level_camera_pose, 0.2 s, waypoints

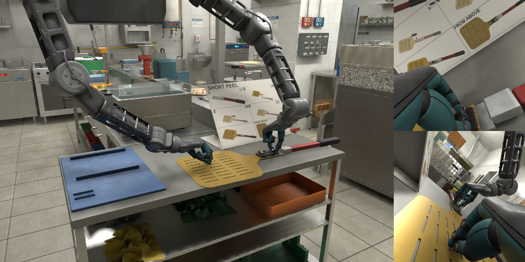R 33 472 1096, 54 84 5, 80 -53 29, 0, tips 15 51 122, 25 53 126, 6 54 126, -10 41 62. L 313 452 1181, 0 100 1, 56 0 -83, 4, tips 16 -33 124, 16 -60 124, 7 -44 69, -10 -40 60. Base. Camera 484, 0 30 95, 100 1 0
R508618524554584505580447529000t500500500i500500500m500500500r500500500 L578613545500600501556500417004t500500500i500500500m500500500r500500500 B500500500

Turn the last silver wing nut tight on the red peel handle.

R507621524553585504581449530000t500498500i498493498m500494497 L578613546500600501506501400000t499497499i499500500m500500498r500499498
